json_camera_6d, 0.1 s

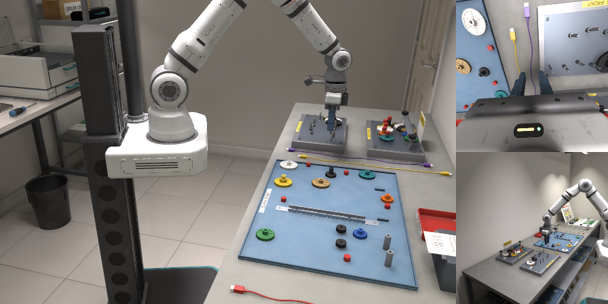R 347 -90 1391, 0 91 42, 28 -41 87, 27. Base. Camera 615, 0 -91 -42
{"arm": {"position": [0.347, -0.090, 1.391], "rotation": [-0.961, -0.116, 0.252, 0.278, -0.405, 0.871], "gripper": 0.027}, "base": [0.000, 0.000, 0.000]}

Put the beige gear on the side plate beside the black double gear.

{"arm": {"position": [0.330, -0.068, 1.343], "rotation": [-0.960, -0.117, 0.253, 0.278, -0.400, 0.873], "gripper": 0.027}, "base": [0.000, 0.000, 0.000]}
